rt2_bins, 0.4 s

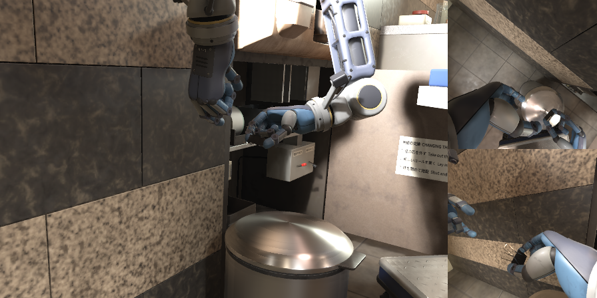R 729 -17 561, 66 56 -51, 69 -71 12, 13, tips 14 22 104, 14 57 105, 5 38 52, -9 36 47. L 799 56 632, -56 -66 -49, -45 -25 85, 31, tips 13 -9 105, 13 -69 105, 5 -37 62, -9 -34 56. Camera 885 635 680, -14 -97 -20, -99 14 3

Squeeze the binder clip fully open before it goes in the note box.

0 148 139 154 130 115 128 254 128 128 128 128 128 128 128 128 128 128 128 128 125 120 125 126 131 128 157 128 128 128 128 128 128 128 128 128 128 128 128
